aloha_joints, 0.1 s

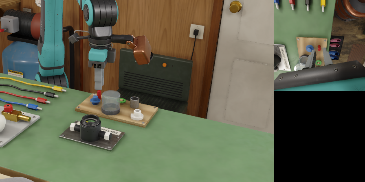R joints 0 5 99 0 77 -60, 700 0 61, 0 0 -100, -87 50 0, 24. Camera 1758 -391 566, -81 40 -42, 42 91 6
[-0.001, 0.080, 1.722, -0.002, 1.341, -1.047, 0.21]

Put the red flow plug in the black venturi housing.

[-0.001, 0.086, 1.743, -0.002, 1.314, -1.047, 0.21]
